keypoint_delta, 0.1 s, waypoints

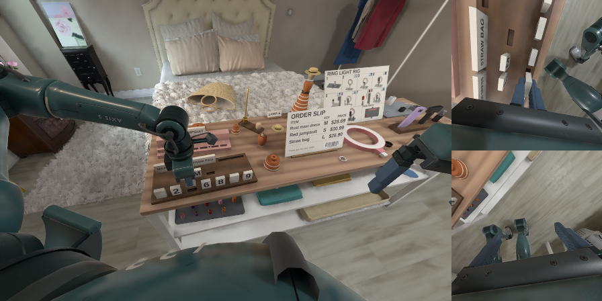R 323 240 142, 0 100 0, 96 0 -29, 110. L -112 406 288, 1 100 1, 25 1 -97, 10. Base. Head 17 44. Camera 1143, 0 70 72, 100 0 0

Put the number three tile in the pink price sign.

L498444527498500509502501489 B500500500 E498500
